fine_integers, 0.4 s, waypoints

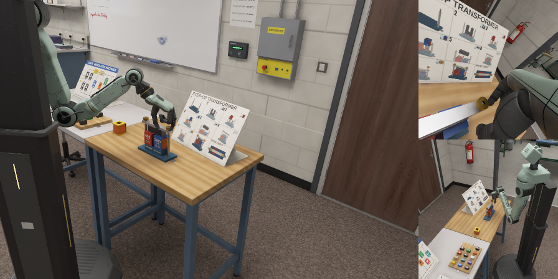R 155 -502 1058, 0 0 -100, 0 -100 0, 26, tips 19 27 149, 18 93 150, 8 53 89, -14 48 79. Base. Camera -1127 -687 1569, 92 -2 -40, 1 -100 7
15546,-50192,105825,31374,9,12,2617,1898,2747,14861,1850,9269,15050,820,5277,8937,-1351,4843,7943,0,0,0

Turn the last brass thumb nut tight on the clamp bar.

15515,-49769,105740,31408,-1,-13,836,1909,2756,14863,2013,7764,14854,816,5282,8931,-1349,4850,7925,-17,0,-3
